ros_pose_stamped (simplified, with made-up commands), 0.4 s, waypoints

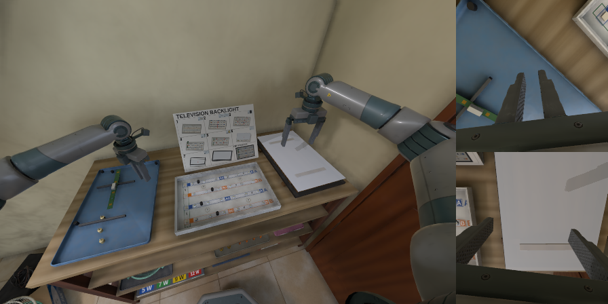R 660 -414 174, 0 0 -100, 0 -100 0, 128. L 626 298 77, 0 -1 -100, -55 -84 1, 22. Base. Camera 140 -12 611, 75 -10 -66, -14 -99 0
right_pose: {position: {x: 0.6602, y: -0.4145, z: 0.1736}, orientation: {x: -1.000, y: 0.000, z: 0.001, w: 0.000}}
right_gripper: {position: 0.1280}
left_pose: {position: {x: 0.6256, y: 0.2983, z: 0.0768}, orientation: {x: 0.959, y: -0.285, z: 0.000, w: 0.005}}
left_gripper: {position: 0.0223}
base: {forward: 0.0000, left: 0.0000, turn_left: 0.000}

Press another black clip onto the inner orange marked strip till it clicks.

right_pose: {position: {x: 0.6602, y: -0.4143, z: 0.1737}, orientation: {x: -1.000, y: 0.000, z: 0.001, w: 0.001}}
left_pose: {position: {x: 0.7056, y: 0.4386, z: 0.0765}, orientation: {x: 0.989, y: -0.148, z: 0.001, w: -0.001}}
base: {forward: 0.0000, left: 0.0001, turn_left: 0.000}
